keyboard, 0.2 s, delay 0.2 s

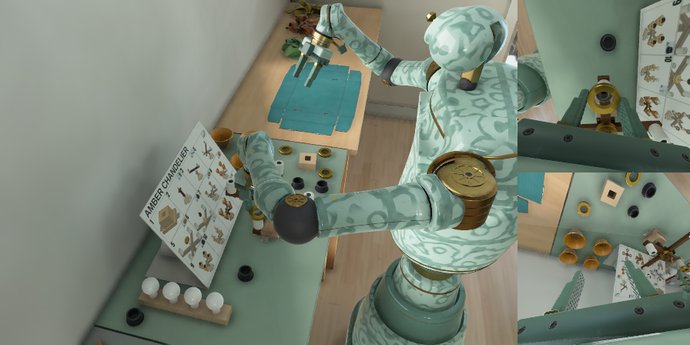R 124 724 1301, -43 88 -22, 46 0 -89, 64. L -25 860 837, 0 100 0, -85 0 53, 48. Base. Camera 1047, -2 66 76, 100 3 0

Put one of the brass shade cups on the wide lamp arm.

L> f5 x10
